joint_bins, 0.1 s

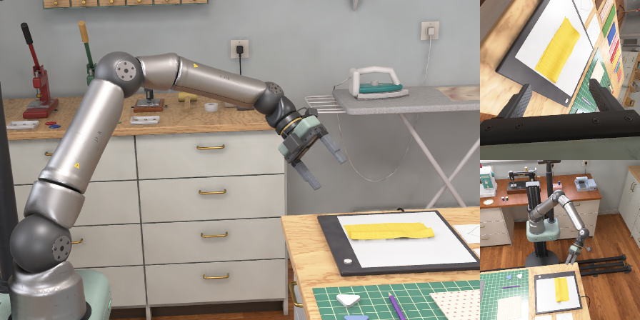R joints -58 36 -36 81 -31 56 -3, 640 216 1034, 55 -50 -67, 49 -45 74, 90. Torso joints 436. Base. Camera 373 -1301 1554, 4 95 -30, 100 -5 -3

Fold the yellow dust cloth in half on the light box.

128 128 128 127 128 129 127 207 128 128 128 128
